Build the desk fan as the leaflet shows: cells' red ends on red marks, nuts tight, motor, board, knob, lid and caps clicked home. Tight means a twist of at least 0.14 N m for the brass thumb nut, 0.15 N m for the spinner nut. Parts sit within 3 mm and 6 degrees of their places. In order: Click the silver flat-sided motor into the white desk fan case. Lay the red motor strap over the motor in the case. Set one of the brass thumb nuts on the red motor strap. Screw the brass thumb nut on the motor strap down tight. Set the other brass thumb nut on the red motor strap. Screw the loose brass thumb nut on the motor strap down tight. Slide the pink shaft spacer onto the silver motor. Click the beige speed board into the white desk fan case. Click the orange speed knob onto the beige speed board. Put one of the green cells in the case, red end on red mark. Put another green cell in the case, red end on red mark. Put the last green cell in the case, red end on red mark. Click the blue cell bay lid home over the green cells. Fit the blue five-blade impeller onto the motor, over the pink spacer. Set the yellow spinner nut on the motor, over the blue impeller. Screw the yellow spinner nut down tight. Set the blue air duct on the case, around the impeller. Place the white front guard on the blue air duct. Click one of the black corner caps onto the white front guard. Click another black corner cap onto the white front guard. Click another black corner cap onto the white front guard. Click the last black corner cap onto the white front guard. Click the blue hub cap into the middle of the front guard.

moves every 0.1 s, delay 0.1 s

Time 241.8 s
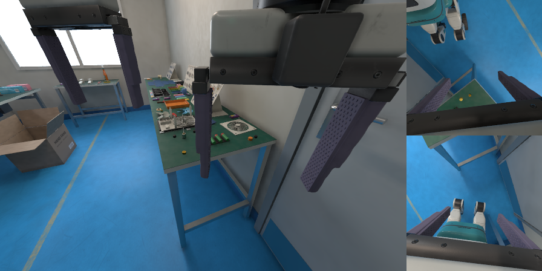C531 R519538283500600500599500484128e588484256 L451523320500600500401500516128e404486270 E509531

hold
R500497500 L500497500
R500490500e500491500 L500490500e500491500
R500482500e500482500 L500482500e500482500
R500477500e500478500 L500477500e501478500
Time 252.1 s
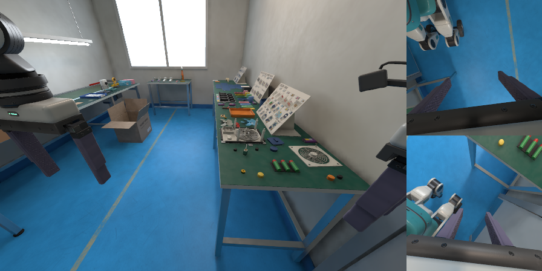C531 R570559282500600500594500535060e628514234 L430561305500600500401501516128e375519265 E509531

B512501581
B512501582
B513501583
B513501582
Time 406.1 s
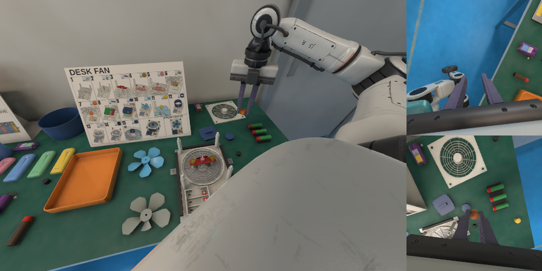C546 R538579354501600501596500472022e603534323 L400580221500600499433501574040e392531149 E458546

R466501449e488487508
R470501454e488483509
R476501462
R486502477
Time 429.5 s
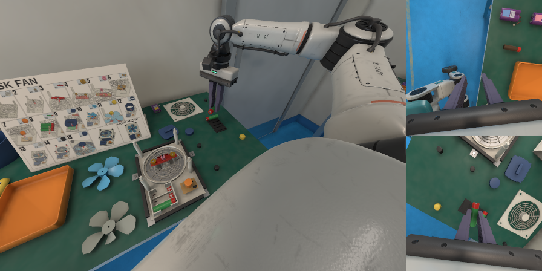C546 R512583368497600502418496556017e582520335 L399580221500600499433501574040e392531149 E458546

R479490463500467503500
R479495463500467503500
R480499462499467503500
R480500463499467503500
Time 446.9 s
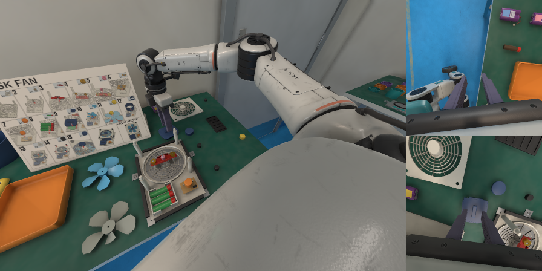C546 R462604361500600501560500420038e534528342 L399580221500600499433500574040e392531149 E458546

R500512500
R500505500
hold
R500500500500500500474
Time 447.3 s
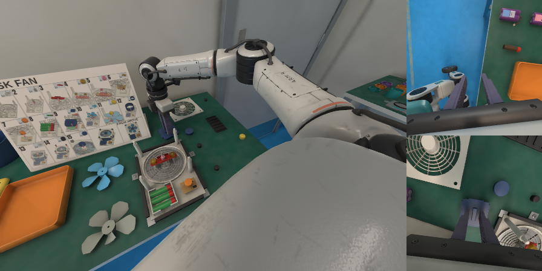C546 R461608361500600501560500420026e533530342 L399580221500600499433500574040e392531149 E458546

hold
hold
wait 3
R500486500
R500471500
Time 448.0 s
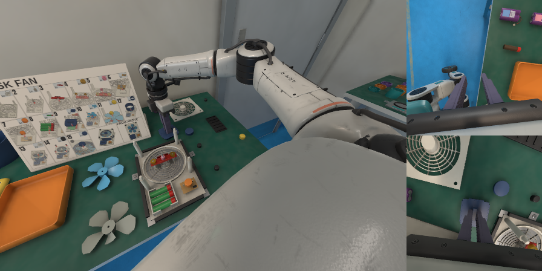C546 R461608361500600501560500420011e533530342 L399580221500600499433500574040e392531149 E458546

R500457500500501500500
R500449499
R500445498500502500500e499473495
R500444496
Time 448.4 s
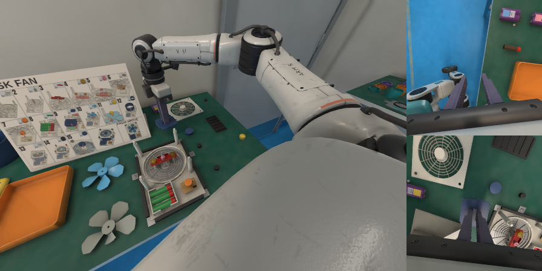C546 R461591361500600501560501420011e534523341 L399580221500600499433501574040e392531149 E458546

R501443494500502500500
R501447488500502499500
R504464472500503499500
R506483455
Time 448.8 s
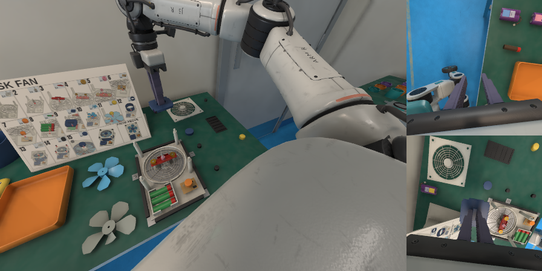C546 R462567358500600501557501418011e533512338 L399581221500600499433501574040e392531149 E458546

R507494447499502500500
R507499443499503500500e511491498
R507501442499503500500
R508501442499503500500
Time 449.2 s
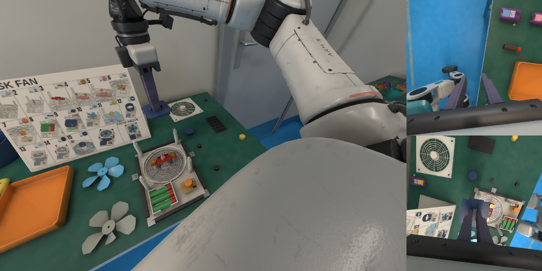C546 R465562337500600502554502416011e539507337 L399581221500600499433501574040e392531149 E458546

R508501442498503500500
R507501442
R507501442499502500500e490487492
R507502443499503500500e487485490
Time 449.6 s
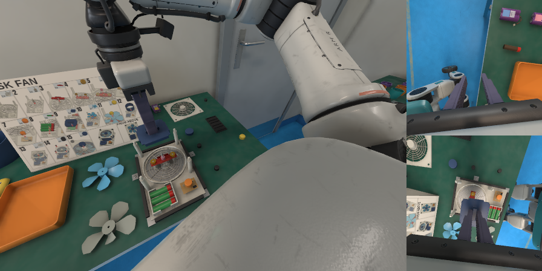C546 R468562311500600501551501414011e538504336 L399580221500600499433501574040e392531149 E458546

R506513450e485492492
R504528461499502500500
R503543476499503500500
R501553488
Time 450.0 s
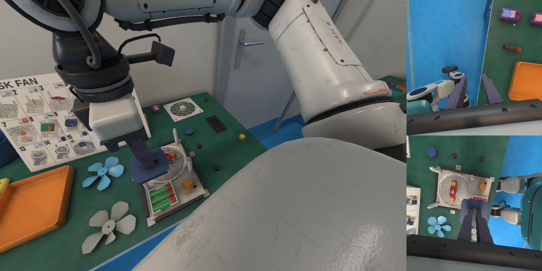C546 R471568291500600502547502412011e532500332 L399580221500600499433501574040e392531149 E458546

R501555495498501500500
R500551498499501500500e489520506
R500542499e490515503
R500530499500501501500
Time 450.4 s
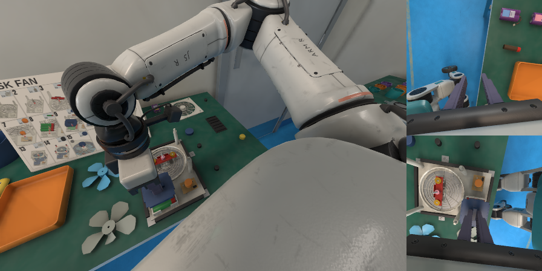C546 R471591287501600500545500411011e526509335 L399580221500600499433500574040e392531149 E458546

R500516500
hold
hold
hold
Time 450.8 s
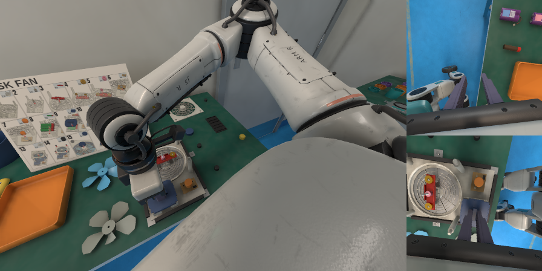C546 R471600287500600500544500410011e525512336 L399581221500600499433500574040e392531149 E458546

hold
R500500500
R500501500
R499502500
R499504500
R500505501
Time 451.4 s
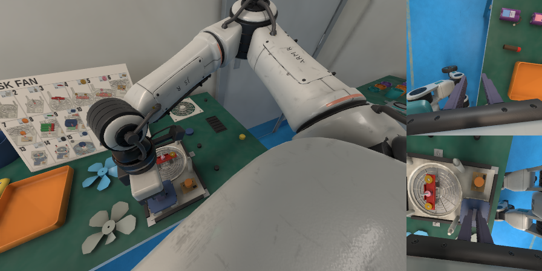C546 R471600287500600500544500410011e524513336 L399581221500600499433500574040e392531149 E458546

R501504500
R501504500
R501506500
R500500500
